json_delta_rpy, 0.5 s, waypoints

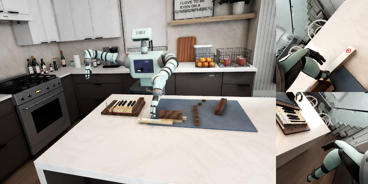R 408 -392 1121, 0 0 -100, 97 25 0, 81, tips 13 -10 103, 20 89 104, 5 90 105. L 735 231 972, 1 0 -100, -100 -2 -1, 28, tips 12 -19 105, 20 -60 106, 6 -60 105. Base. Camera 1664 453 1450, -90 -30 -33, -29 95 -8

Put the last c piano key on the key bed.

{"right": {"position": {"x": -0.1, "y": -0.1, "z": 0.1}, "thumb": {"thumb_x": -0.3, "thumb_y": -0.1, "thumb_z": -0.6}, "index": {"index_x": 0.1, "index_y": 0.1, "index_z": 0.0}, "middle": {"middle_x": 0.4, "middle_y": 0.2, "middle_z": -0.2}}, "left": {"position": {"x": 1.1, "y": 1.1, "z": -35.5}, "rotation": {"roll": 0.1, "pitch": 0.6, "yaw": 0.5}, "grip": 0.35, "thumb": {"thumb_x": 0.1, "thumb_y": 0.3, "thumb_z": 0.0}, "index": {"index_x": 0.0, "index_y": -0.1, "index_z": 0.0}, "middle": {"middle_x": 0.0, "middle_y": -0.7, "middle_z": 0.0}}, "base": {"forward": 0.0, "left": -0.1, "turn_left": 0.0}}
